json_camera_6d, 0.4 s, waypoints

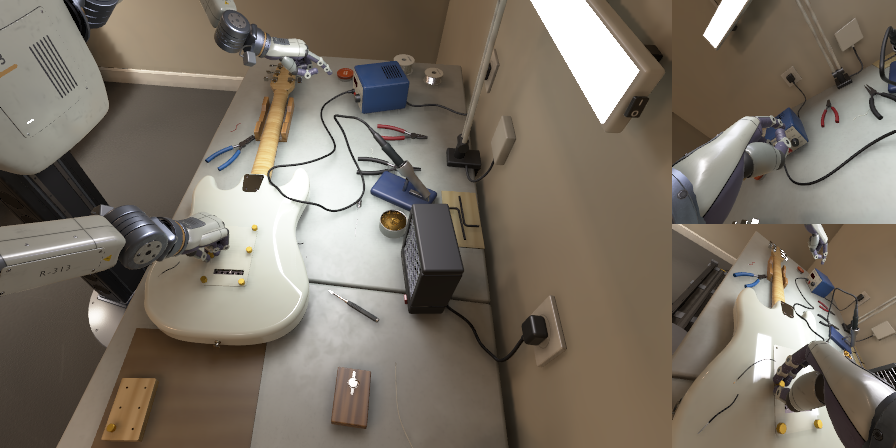R -253 58 758, 0 61 79, 47 -70 53, 2, tips 15 38 124, 24 52 125, 6 57 125, -10 43 56, -22 42 51. L -78 -390 1031, 37 49 79, -90 40 17, 0, tips 33 -78 94, 29 -110 121, 5 -40 64, -10 -37 59, -22 -37 54. Base. Camera 716, 0 -61 -79
{"right": {"position": [-0.253, 0.058, 0.758], "rotation": [-0.883, -0.371, 0.288, 0.470, -0.703, 0.535], "gripper": 0.002, "thumb": [0.015, 0.038, 0.124], "index": [0.024, 0.052, 0.125], "middle": [0.006, 0.057, 0.125], "ring": [-0.010, 0.043, 0.056], "little": [-0.022, 0.042, 0.051]}, "left": {"position": [-0.078, -0.390, 1.031], "rotation": [0.237, 0.769, -0.593, -0.900, 0.404, 0.165], "gripper": 0.000, "thumb": [0.033, -0.078, 0.094], "index": [0.029, -0.110, 0.121], "middle": [0.005, -0.040, 0.064], "ring": [-0.010, -0.037, 0.059], "little": [-0.022, -0.037, 0.054]}, "base": [0.000, 0.000, 0.000]}

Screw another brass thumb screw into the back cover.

{"right": {"position": [-0.252, 0.057, 0.758], "rotation": [-0.755, -0.517, 0.403, 0.656, -0.599, 0.459], "gripper": 0.000, "thumb": [0.015, 0.049, 0.120], "index": [0.022, 0.048, 0.123], "middle": [0.006, 0.050, 0.122], "ring": [-0.011, 0.043, 0.056], "little": [-0.021, 0.041, 0.052]}, "left": {"position": [-0.077, -0.390, 1.031], "rotation": [0.237, 0.769, -0.593, -0.900, 0.404, 0.165], "gripper": 0.000, "thumb": [0.033, -0.078, 0.095], "index": [0.029, -0.111, 0.121], "middle": [0.005, -0.040, 0.064], "ring": [-0.010, -0.037, 0.059], "little": [-0.022, -0.037, 0.054]}, "base": [0.000, 0.000, 0.000]}
